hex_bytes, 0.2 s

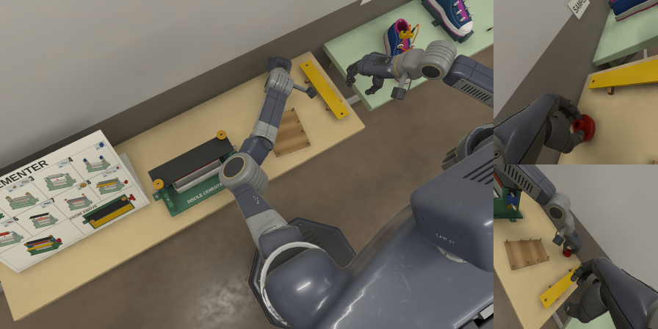R 350 884 534, 0 100 0, -81 -1 58, 38, tips 15 20 125, 24 73 126, 6 74 125, -10 41 66, -22 39 60. L 133 1037 652, -10 98 18, -27 14 -95, 16, tips 15 -33 123, 24 -65 125, 6 -65 125, -10 -41 60, -21 -40 54. Base. Camera 1908, 2 95 32, 100 -2 0

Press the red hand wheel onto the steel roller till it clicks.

83A8507D97CC90681F4E380075F8008008A58008008A38008008008008008008007EA7F074C821805817FD080D7DA7F48018107FF7F38107F38017FE7EF7FE7FC7F1800800800
